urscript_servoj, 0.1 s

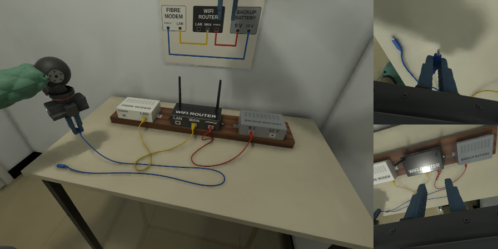R joints 125 5 -105 63 -55 96 -131, 833 145 442, 0 0 -100, 12 -99 0, 32. L joints 116 97 -109 126 91 -98 96, 499 579 105, -1 0 -100, 92 -39 -1, 11. Torso joints 507. Camera 142 36 502, 76 27 -59, 34 -94 0
servoj([2.1797, 0.0878, -1.8254, 1.1067, -0.9520, 1.6737, -2.2852]) # right
rq_move(181) # right
servoj([2.0265, 1.6997, -1.8958, 2.2017, 1.5943, -1.7106, 1.6804]) # left
rq_move(230) # left
set_torso([0.507])

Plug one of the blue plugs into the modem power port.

servoj([2.1817, 0.0884, -1.8244, 1.1079, -0.9513, 1.6746, -2.2843]) # right
servoj([1.9752, 1.6011, -1.8720, 2.1563, 1.6100, -1.6651, 1.3990]) # left
rq_move(254) # left
set_torso([0.506])
